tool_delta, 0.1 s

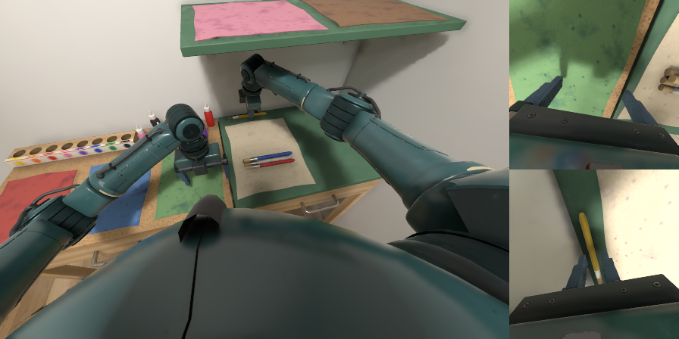R -18 422 601, -7 93 37, 19 37 -91, 27. L -145 438 286, 0 100 0, 97 0 22, 110. Base. Head -13 54. Camera 1269, 0 81 59, 100 0 0

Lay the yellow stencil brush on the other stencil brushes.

R496497509499500500497 L500500500
